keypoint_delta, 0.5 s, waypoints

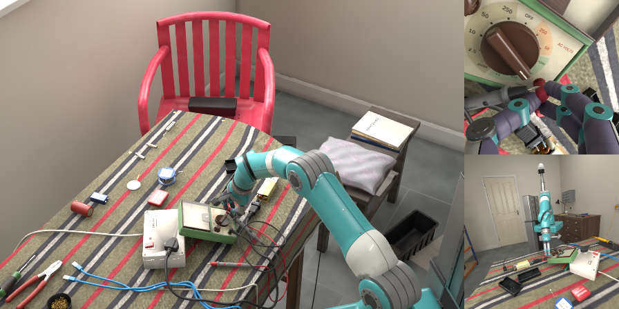R -19 1375 1357, -23 93 28, -56 -36 75, 0, tips 0 -8 121, 10 9 124, -10 3 122. Camera 1430, -1 65 76, 100 1 0

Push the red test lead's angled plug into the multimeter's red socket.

R499502500500500500500500500t500499500i500501500m500501500
